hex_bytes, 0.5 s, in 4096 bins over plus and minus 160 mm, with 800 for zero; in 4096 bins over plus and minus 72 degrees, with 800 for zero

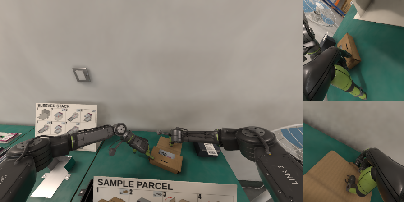R 143 622 488, -3 100 5, 24 -4 97, 15, tips 17 27 105, 17 70 109, 6 43 74, -10 40 67, -22 39 60. L -48 578 360, 14 98 15, -94 9 34, 72, tips 15 12 123, 15 -108 123, 6 -43 74, -10 -40 66, -21 -39 60. Base. Camera 619, 0 50 86, 100 0 0

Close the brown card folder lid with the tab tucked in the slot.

80980A7F675E84B806D9280C7FC80F80B7F37FA8008008008008008008008008008047FF7FD800800800447800800800800800800800800800800800800800800800800800800
